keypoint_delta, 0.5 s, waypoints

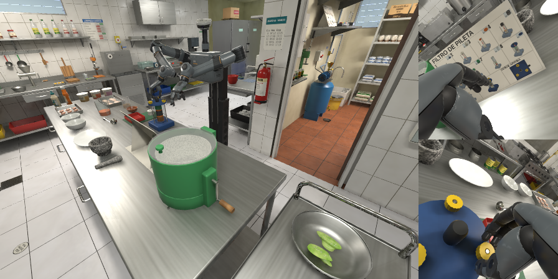R -440 421 1391, 1 100 0, -98 1 -19, 30, tips 16 23 124, 26 70 124, 6 70 124, -13 40 59. L -227 391 1182, 0 100 1, 56 -1 83, 96, tips 17 13 122, 29 -106 123, 6 -107 125, -13 -40 67. Base. Camera 656, -2 51 86, 100 3 0

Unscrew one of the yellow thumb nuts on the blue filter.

R485500485506501499494501503t500497500i500502500m500503500r500500507 L500501499500499500500499500t500500500r500500500 B500500500
